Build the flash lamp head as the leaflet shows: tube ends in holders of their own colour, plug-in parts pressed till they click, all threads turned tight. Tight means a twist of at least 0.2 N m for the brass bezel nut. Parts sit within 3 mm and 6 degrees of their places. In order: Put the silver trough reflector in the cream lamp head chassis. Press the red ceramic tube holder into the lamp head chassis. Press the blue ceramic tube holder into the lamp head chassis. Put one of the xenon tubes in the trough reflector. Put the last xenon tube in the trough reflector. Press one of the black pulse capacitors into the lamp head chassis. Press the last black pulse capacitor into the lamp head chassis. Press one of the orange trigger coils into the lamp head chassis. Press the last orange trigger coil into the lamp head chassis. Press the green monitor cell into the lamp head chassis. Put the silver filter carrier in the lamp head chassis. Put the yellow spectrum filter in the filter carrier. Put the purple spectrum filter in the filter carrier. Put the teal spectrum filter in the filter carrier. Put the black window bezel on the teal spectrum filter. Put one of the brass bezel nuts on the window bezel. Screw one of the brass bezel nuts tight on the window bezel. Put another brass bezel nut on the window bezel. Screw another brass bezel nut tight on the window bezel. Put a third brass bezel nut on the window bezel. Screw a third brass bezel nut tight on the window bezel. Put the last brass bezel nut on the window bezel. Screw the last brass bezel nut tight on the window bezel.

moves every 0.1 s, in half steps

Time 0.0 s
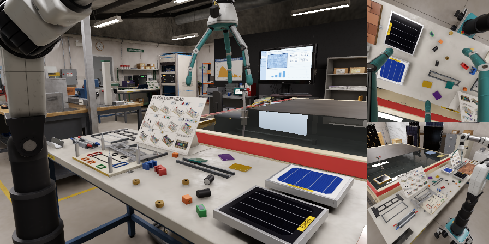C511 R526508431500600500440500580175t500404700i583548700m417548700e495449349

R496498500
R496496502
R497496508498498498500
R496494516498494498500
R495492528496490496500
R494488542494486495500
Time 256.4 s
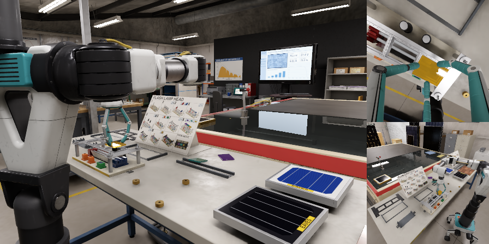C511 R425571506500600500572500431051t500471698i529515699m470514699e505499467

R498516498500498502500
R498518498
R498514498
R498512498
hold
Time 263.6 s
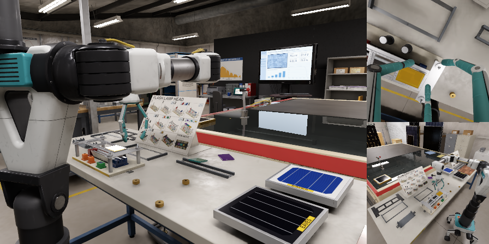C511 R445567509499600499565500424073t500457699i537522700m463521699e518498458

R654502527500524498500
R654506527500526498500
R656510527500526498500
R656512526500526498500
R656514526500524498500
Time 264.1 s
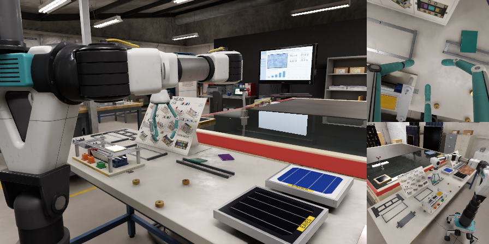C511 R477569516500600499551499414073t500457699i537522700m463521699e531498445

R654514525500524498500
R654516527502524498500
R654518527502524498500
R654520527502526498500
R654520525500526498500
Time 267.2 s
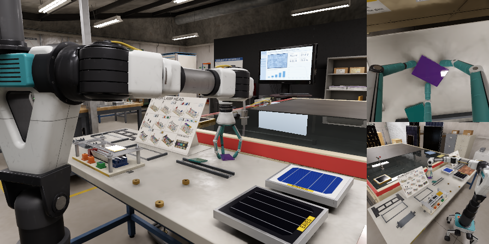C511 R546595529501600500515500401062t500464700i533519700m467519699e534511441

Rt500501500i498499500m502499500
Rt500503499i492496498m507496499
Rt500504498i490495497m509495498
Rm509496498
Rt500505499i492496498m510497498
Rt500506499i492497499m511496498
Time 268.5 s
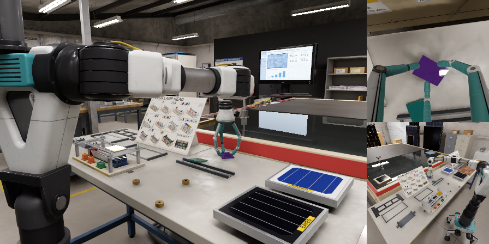C511 R545591529501600500516500401051t500471698i529515699m470515699e535510440

R426416477500492500500
R395420467500488500500
R371430463500484500500
R357440462500482502500
R349450465498482502500
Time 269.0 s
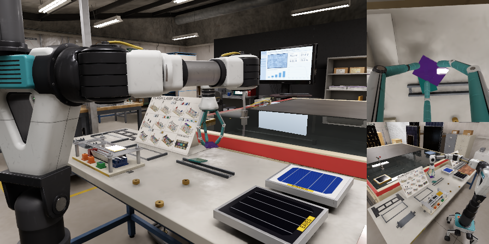C511 R526577524501600501524501403050t500472698i529515699m470515699e539502435

R344458469498482502500
R342462474498482502500
R342464476500480500500
R339468482500480500500
R341470486500480500500
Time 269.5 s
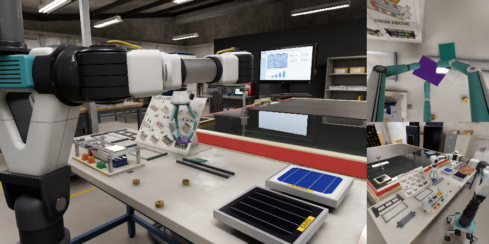C511 R492570518501600501537500407050t500472698i529515699m470515699e536499439

R338474492498480502500e452486560
R337474498498480502500
R337476502500482502500
R338480508500482502500
R340482512500482502500
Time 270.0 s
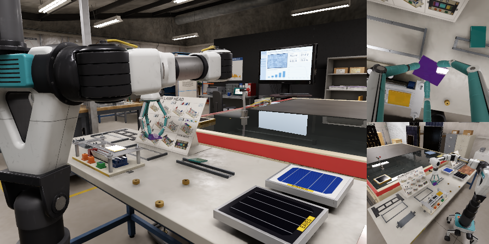C511 R460565518500600500549500413050t500472698i529515699m470515699e523496453

R339484518500480500500
R339484524500480500500
R338486528502480500500
R340488534502480502500
R341492539502480502500
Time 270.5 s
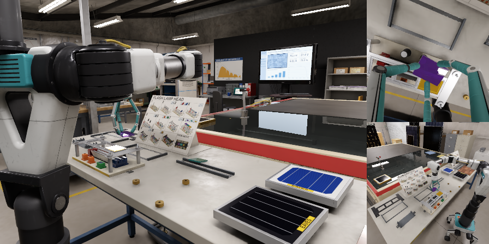C511 R428563524500600500561500421050t500472698i529515699m470515699e501495468

R345496543502480500500
R347502547502482500500
R357510546502484500500
R373520544502486500500
R404530535502488500500
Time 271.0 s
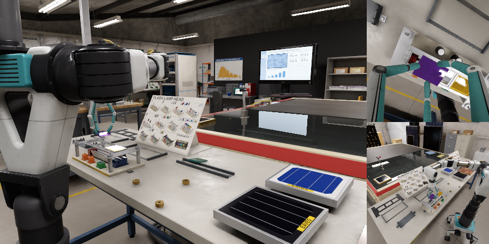C511 R402564532500600500569500428050t500472698i529515699m470515699e473495478

R437538524
R469534513
hold
R496508500
hold
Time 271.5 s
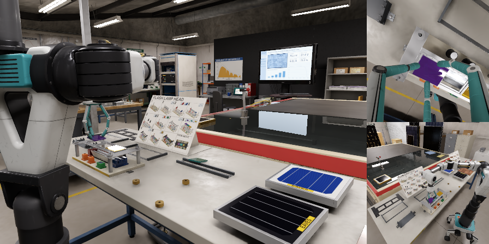C511 R394570535500600500571500430050t500472698i529515699m470515699e464498479

hold
hold
R498506498500498500500
R496512498498498498500
R496518498
R496516500498498498500
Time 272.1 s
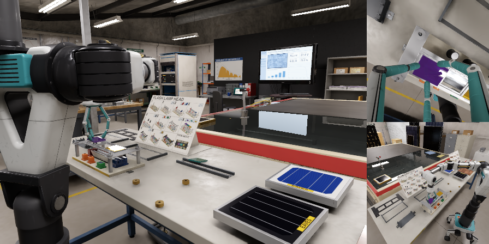C511 R394572535500600500572500431050t500472698i529515699m470515699e464499479

R496514500
R498512498
hold
hold
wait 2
Rt500502500i490496498m510497498
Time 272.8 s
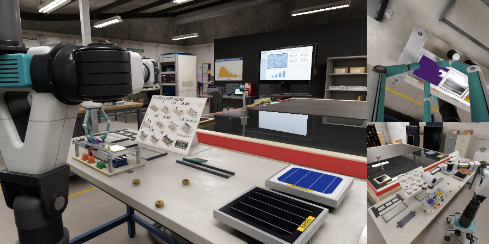C511 R394575535501600500572499431050t500472698i529515699m470515699e463501479

Rt500497501i496500499m505500499
Rt500492501i502503500m499503500
Rt500490501i504505500m496504500
Ri504505500m496504500
Ri503502500
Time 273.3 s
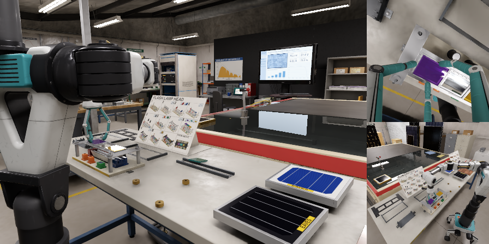C511 R394575535501600500572499431062t500462699i532519699m468518699e463501479

hold
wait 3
R508488497500496500500
R523478494500490500500t500497500i503502500m497501500
R553472489498476502500t500495500i504502500m496502500
R586472482496462504500i504502500
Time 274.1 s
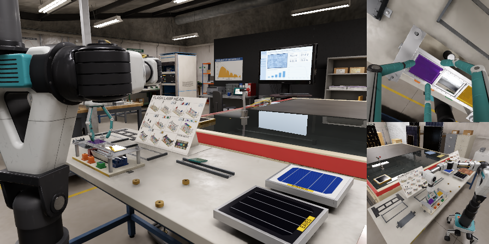C511 R399572534500600499577499437071t500458699i536521699m464521699e467499479

R617478477495450506500
R639482474495442506500
R652488469495436508500
R654490467495434508500
R656494467495434508500
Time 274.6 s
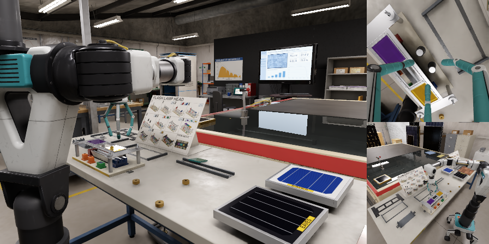C511 R427569529497600496596502473073t500457699i537521699m463521699e492499472

R654496469495434508500
R654498469495432510500
R654498469497432510500
R654500469497432510500
R654502469499434510500
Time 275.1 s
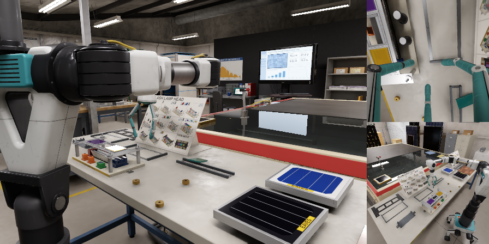C511 R458569523493599492598509519073t500457699i537521699m463521699e516502460

R654504469499434512500
R654506469499434512500
R654508467501432512500
R652510467501432512500
R652516469501434512500
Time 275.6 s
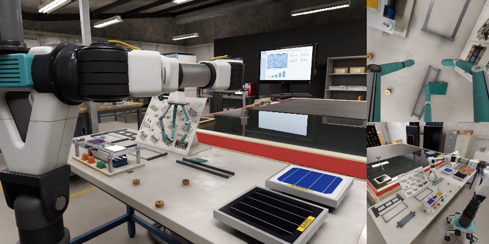C511 R489571518488599488578517560073t500457699i537521699m463521699e531504445

R648522468501436512500e542506446
R632530471503442512500
R607538474503452510500
R570544481501468506500
R538544486502480502500
